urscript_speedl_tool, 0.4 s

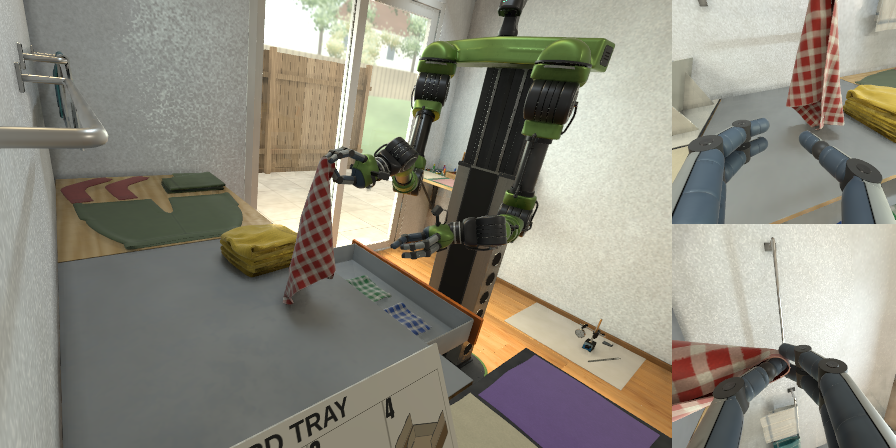R 8 164 830, -78 -24 -57, 20 -97 14, 0, tips 0 -4 146, 12 3 148, -12 2 147. L 214 360 817, -90 24 -37, -34 18 92, 32, tips 0 25 145, 12 -24 147, -12 -25 146. Base. Camera 1382, 4 36 93, 99 -12 0

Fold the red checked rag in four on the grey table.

speedl(in_tool([0.009, -0.027, -0.056, 0.03, 0.00, 0.00]), a=5) # right
rq_move(255) # right
set_thumb([0.000, 0.000, 0.000]) # right
set_index([0.000, 0.000, 0.000]) # right
set_middle([0.000, 0.000, 0.000]) # right
speedl(in_tool([-0.042, 0.034, -0.006, 0.13, -0.10, -0.14]), a=5) # left
rq_move(190) # left
set_thumb([0.000, 0.000, 0.000]) # left
set_index([0.000, 0.000, 0.000]) # left
set_middle([0.000, 0.000, 0.000]) # left
set_base([0.000, 0.000, 0.000])
